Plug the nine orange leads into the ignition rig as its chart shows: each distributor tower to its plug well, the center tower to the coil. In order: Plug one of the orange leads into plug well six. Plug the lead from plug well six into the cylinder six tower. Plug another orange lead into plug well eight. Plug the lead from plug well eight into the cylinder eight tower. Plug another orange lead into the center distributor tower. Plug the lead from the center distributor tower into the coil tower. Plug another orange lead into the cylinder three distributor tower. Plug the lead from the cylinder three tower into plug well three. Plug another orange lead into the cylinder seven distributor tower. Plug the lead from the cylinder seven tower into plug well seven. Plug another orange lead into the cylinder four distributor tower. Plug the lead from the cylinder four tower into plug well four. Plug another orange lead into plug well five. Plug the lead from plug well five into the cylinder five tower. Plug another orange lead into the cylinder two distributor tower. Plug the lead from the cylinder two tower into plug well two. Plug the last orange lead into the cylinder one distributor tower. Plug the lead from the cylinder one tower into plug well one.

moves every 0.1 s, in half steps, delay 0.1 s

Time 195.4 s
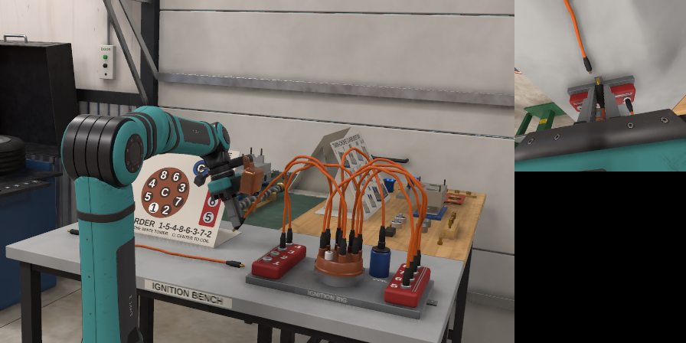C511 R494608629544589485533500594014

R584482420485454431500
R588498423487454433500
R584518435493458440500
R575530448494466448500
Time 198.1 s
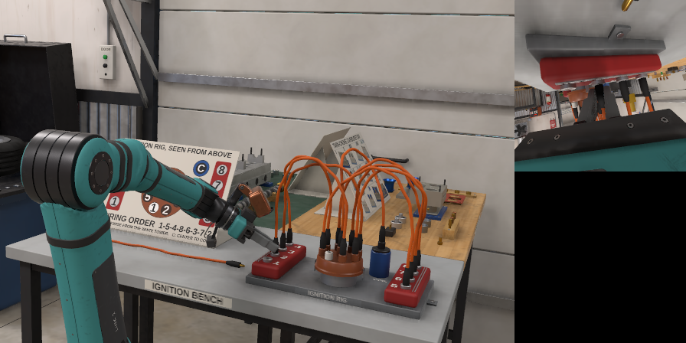C511 R516619612586552502497500600023

R498490498
R486486498
R472482501500496504500
R446472507500488510500
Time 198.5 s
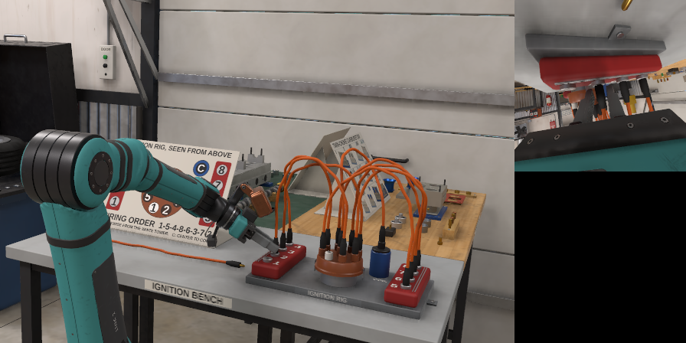C511 R515618613585553502497500600023

R422464516497478518500
R399458526497466528500
R387458534493454538507
R385462539489444545500
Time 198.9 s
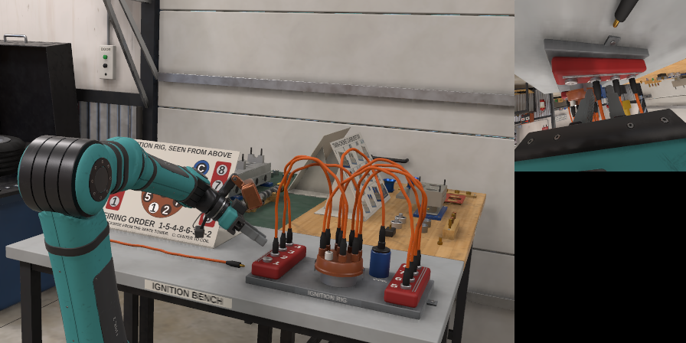C511 R504613615579561511486501599024

R389466544485438550500
R396474544482436549500
R404478546478434547500
R414484543474432545500
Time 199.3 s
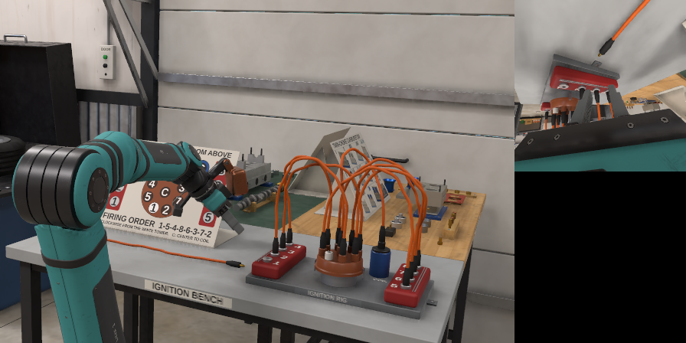C511 R488609622556579526457502590030

R425488544472430544500
R436494539468430541500
R444498535466428537500
R454500528461426532500
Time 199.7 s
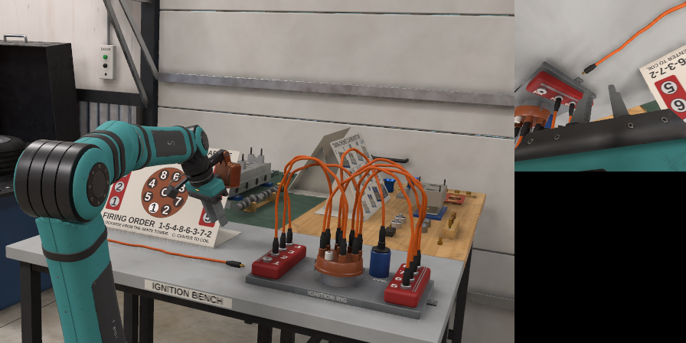C511 R476607628527592527427501569030

R465502520460424527500
R475506510459422522500
R486510503457422517500
R495512498457420512500
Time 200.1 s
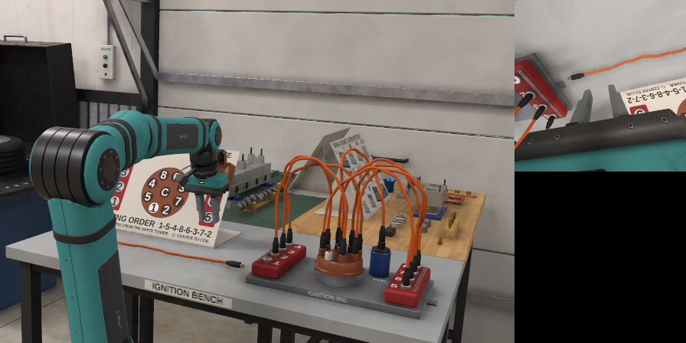C511 R471608631506599513406502535030

R501514496456420508500
R507514493458418502500
R509514493458418498500
R512514494460418493500
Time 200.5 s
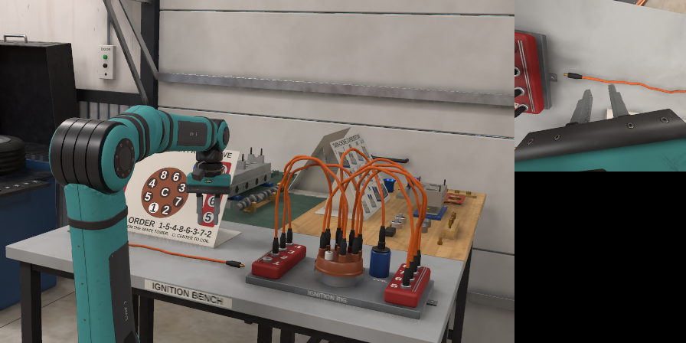C511 R471610631502600492400501493030

R515514494461418489500
R519516497463418485500
R522518497464418481500
R525520499465418476500
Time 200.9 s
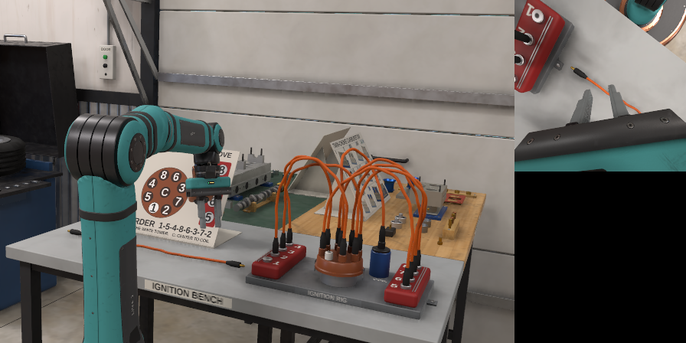C511 R473613630515596475413501451030

R529524500470420473500
R530526498474426471500
R530528499479434473500
R526526497485448479500
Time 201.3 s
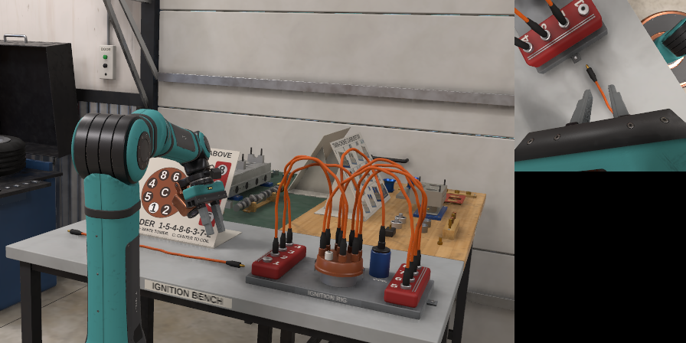C511 R478617630539587471441500420030

R521522498490462485500
R515514498495478491500
hold
hold
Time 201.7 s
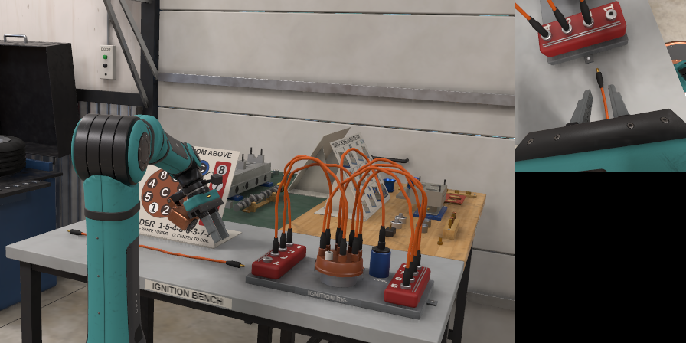C511 R481620630552582476458500409030

hold
hold
R506508495502500499494
R516520491
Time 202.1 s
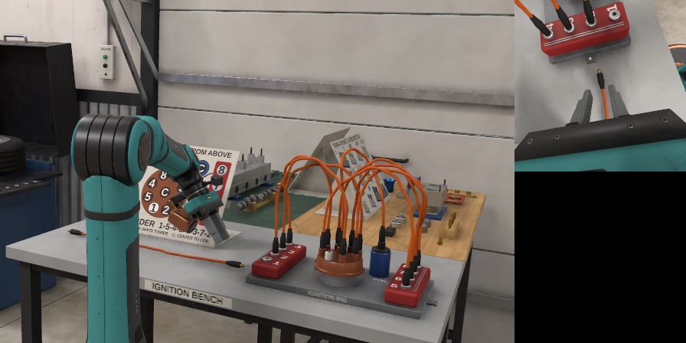C511 R481621630552582476459500409028

R529540482
R540556477500498500500
R544564476
R541560479
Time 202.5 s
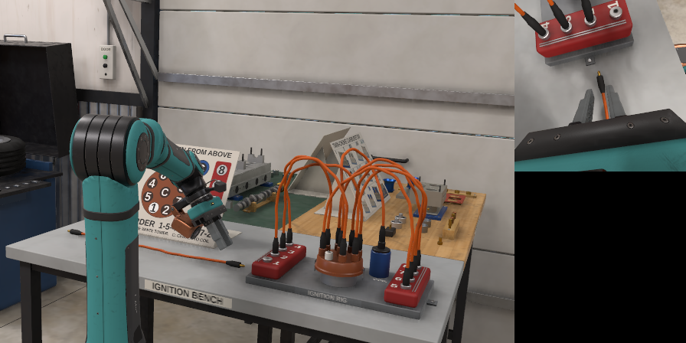C511 R486627628553582477459500409024

R530546484
R521530488
R510516493
hold
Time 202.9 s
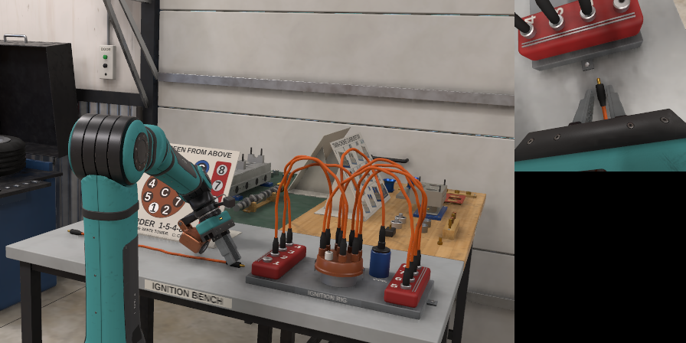C511 R490634626553582477460500409024

hold
hold
R501498497500500500476
hold
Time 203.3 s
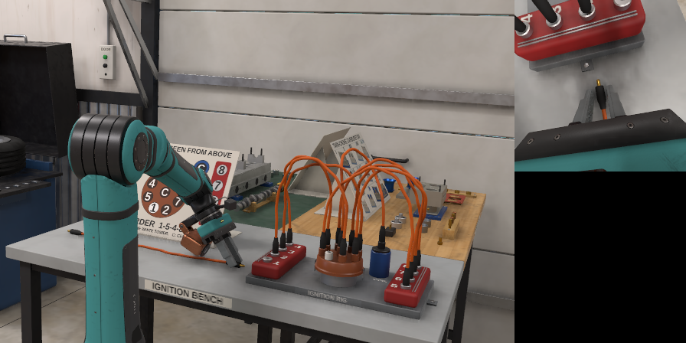C511 R491635626553582477460500408024

hold
R499498498
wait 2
R499486494501504502500
R500472489502508505500
R498446477508516512500
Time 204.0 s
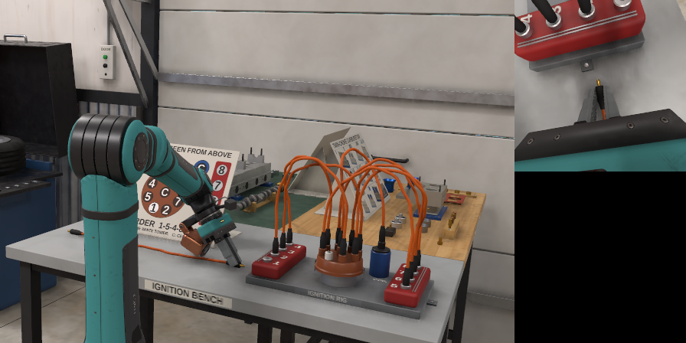C511 R491634625552582476459500409013

R496426462512526521500
R496408444519538531500
R495400430525548539500
R498402422531554542500
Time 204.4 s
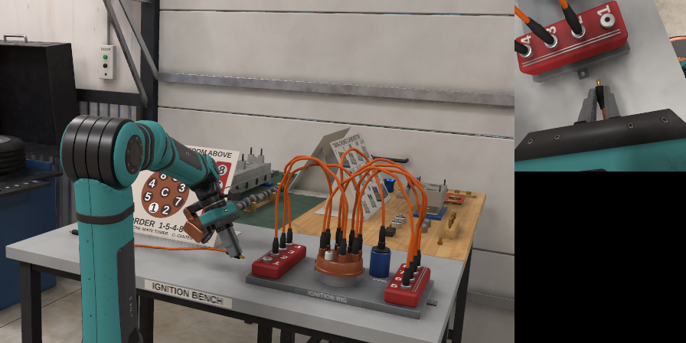C511 R490624620539589476447501415013

R501406420538558542500
R505416417542560541500
R509424418547562539500
R515434421548562533500
